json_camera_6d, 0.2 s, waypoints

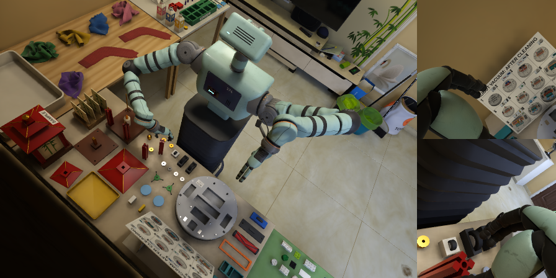R -238 -7 1285, -22 48 85, 97 17 15, 48, tips 13 9 104, 20 70 105, 5 69 105. L 135 105 878, -22 49 84, 58 -63 52, 81, tips 13 10 103, 18 -89 104, 3 -90 105. Base. Camera 1320, 22 -48 -85
{"right": {"position": [-0.238, -0.007, 1.285], "rotation": [0.075, -0.860, 0.505, 0.973, 0.175, 0.152], "gripper": 0.048, "thumb": [0.013, 0.009, 0.104], "index": [0.020, 0.070, 0.105], "middle": [0.005, 0.069, 0.105]}, "left": {"position": [0.135, 0.105, 0.878], "rotation": [-0.782, -0.607, 0.141, 0.582, -0.628, 0.517], "gripper": 0.081, "thumb": [0.013, 0.010, 0.103], "index": [0.018, -0.089, 0.104], "middle": [0.003, -0.090, 0.105]}, "base": [0.000, 0.000, 0.000]}

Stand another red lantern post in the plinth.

{"right": {"position": [-0.244, 0.000, 1.299], "rotation": [0.087, -0.855, 0.511, 0.971, 0.187, 0.148], "gripper": 0.044, "thumb": [0.013, 0.011, 0.104], "index": [0.019, 0.070, 0.105], "middle": [0.005, 0.067, 0.105]}, "left": {"position": [0.135, 0.105, 0.878], "rotation": [-0.778, -0.611, 0.145, 0.588, -0.628, 0.509], "gripper": 0.081, "thumb": [0.013, 0.010, 0.103], "index": [0.018, -0.089, 0.104], "middle": [0.003, -0.090, 0.105]}, "base": [0.000, 0.001, 0.000]}
